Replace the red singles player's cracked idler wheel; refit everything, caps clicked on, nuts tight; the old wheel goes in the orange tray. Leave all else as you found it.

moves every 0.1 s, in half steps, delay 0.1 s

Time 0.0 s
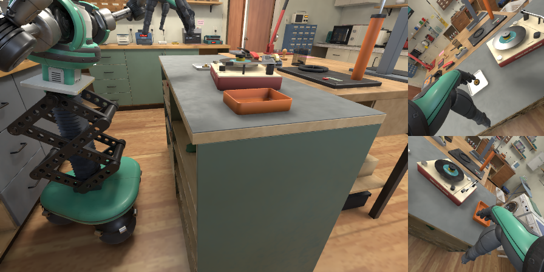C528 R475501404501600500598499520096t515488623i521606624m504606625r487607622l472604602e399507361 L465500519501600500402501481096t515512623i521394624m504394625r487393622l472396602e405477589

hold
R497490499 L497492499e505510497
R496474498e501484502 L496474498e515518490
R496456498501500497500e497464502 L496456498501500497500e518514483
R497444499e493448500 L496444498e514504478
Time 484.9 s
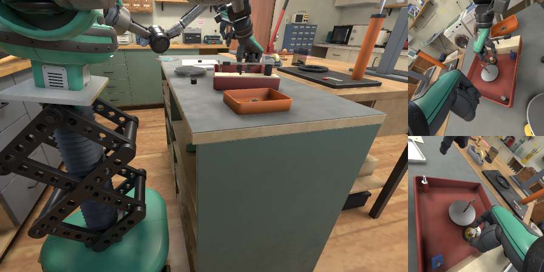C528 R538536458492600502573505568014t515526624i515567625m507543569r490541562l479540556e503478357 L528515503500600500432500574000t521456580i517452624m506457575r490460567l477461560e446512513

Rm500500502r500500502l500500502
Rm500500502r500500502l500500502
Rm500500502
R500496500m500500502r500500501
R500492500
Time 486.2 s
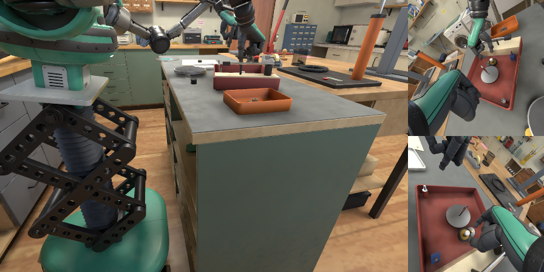C528 R538525456492600502573505568014t515526624i515567625m507543574r490541566l478539559e502475355 L529515500500600499432501574000t521456580i517452624m506457575r490460567l477461560e446513512

R517458425499500496500 L518506420497500495500
R521474410499500496500 L520506409495500496500
R522488405499500496500 L522510405495500496500
R524492404 L524508404495500496500
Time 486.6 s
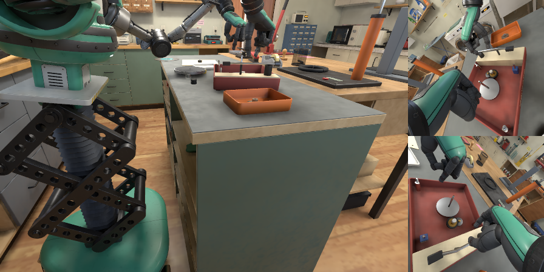C528 R542517440495600501573502568014t515526624i515567625m507543574r490541566l478539559e501471343 L533517482503600497432504573000t521456580i517452624m506457575r490460567l477461560e449516507

R524494404498500497500e479502423 L523510407495500493500
R523494407498500497500e476498429 L520512409495500493500
R520492416498500497500 L514522425495500496500
R518494430498500497500 L511536449
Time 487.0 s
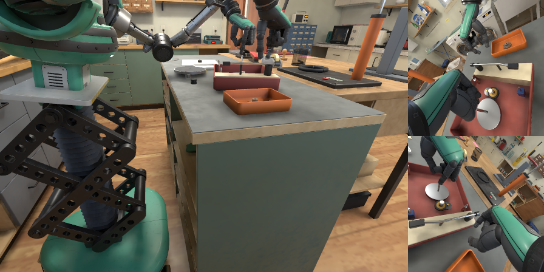C528 R548516420498600501573501568014t515526624i515567625m507543574r490541566l478539559e497472327 L537519463506600494433509573000t521456580i517452624m506457575r490460567l477461560e453520500

R513496448 L506540474
R509498467499500498500 L503532491
R503498483 L499518498
hold
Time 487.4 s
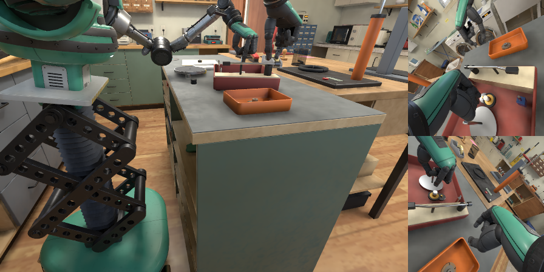C528 R550515411500600500573500568014t515526624i515567625m507543574r490541566l478539559e493473318 L539527458506600492433510573000t521456580i517452624m506457575r490460567l477461560e452524496

hold
hold
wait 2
L502512499
L503526501
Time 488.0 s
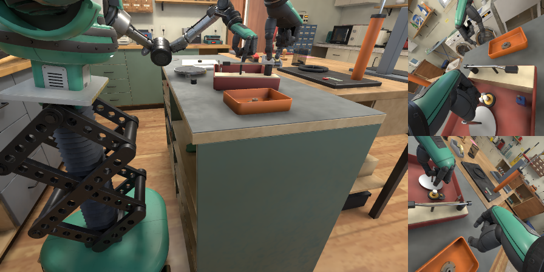C528 R550515410500600500573500568014t515526624i515567625m507543574r490541566l478539559e493473318 L539528458507599492433510573000t521456580i517452624m506457575r490460567l477461560e452525496

L503532501
L501526502
L500520500
L498518501
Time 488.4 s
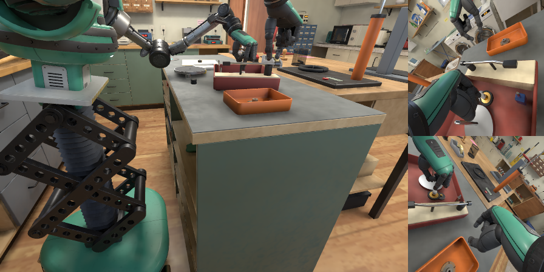C528 R550515410500600500573500568014t515526624i515567625m507543574r490541566l478539559e493473318 L539533458507599492433510573000t521456580i517452624m506457575r490460567l477461560e450526496

L498514501
L498518501500500500500i500499500
L500524500
L499528503i500499500
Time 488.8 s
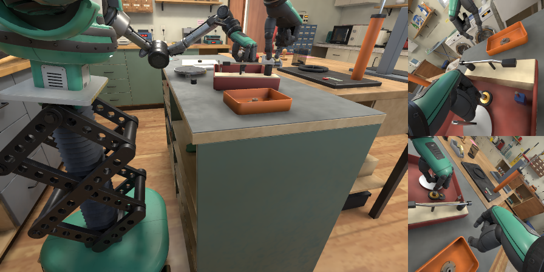C528 R550515410500600500573500568014t515526624i515567625m507543574r490541566l478539559e493473318 L539534457508599491433512573000t521456580i517453624m506457575r490460567l477461560e449527496

L499534503i499497501
L498536504i499496502
hold
Li499497501
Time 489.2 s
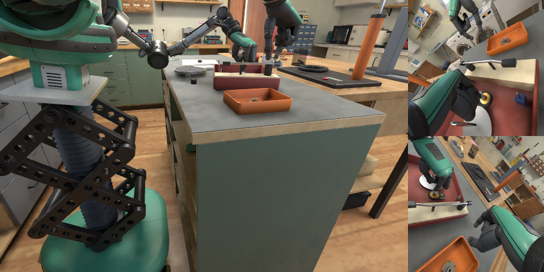C528 R550515410500600500573500568014t515526624i515567625m507543574r490541566l478539559e493473318 L539534457509599491433513573000t521456580i518454624m506457575r490460566l477461560e449528496

Li499497501
L501536504
L501534504
L499526506i499496501
L498514504i499495502
L499502503
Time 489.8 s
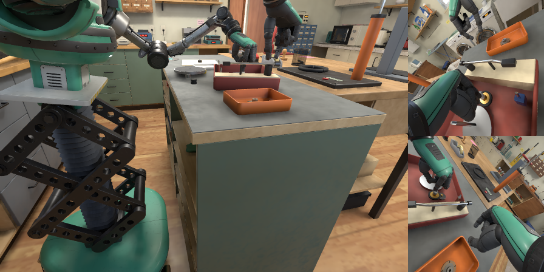C528 R550515410500600500573500568014t515526624i515567625m507543574r490541566l478539559e493473318 L539534457508599491433512573000t521456580i517454624m506457575r490460566l477461560e449528496

L501490502i499495501
L501476502
L500462500i500499500
L497466499i501503499
